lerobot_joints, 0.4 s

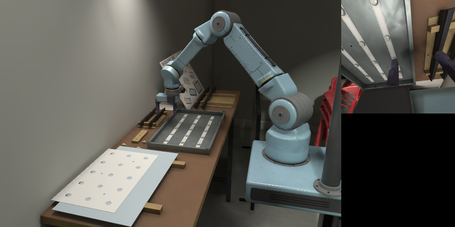R joints 33 42 14 96 -28 50 -116, 557 -224 73, 0 -1 -100, 100 0 0, 72. Torso joints 529. Base. Camera 138 1084 583, 29 -89 -35, -95 -30 -3
{"j1.pos": 33.3, "j2.pos": 42.3, "j3.pos": 13.9, "j4.pos": 96.1, "j5.pos": -27.6, "j6.pos": 50.3, "j7.pos": -115.5, "grip.pos": 100, "t1.pos": 528.6, "forward.pos": 0.0, "left.pos": 0.0, "turn_left.pos": 0.0}

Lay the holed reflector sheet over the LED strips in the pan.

{"j1.pos": 33.3, "j2.pos": 42.3, "j3.pos": 13.9, "j4.pos": 96.1, "j5.pos": -27.7, "j6.pos": 50.3, "j7.pos": -115.5, "grip.pos": 100, "t1.pos": 528.6, "forward.pos": 0.0, "left.pos": 98.5, "turn_left.pos": 0.0}
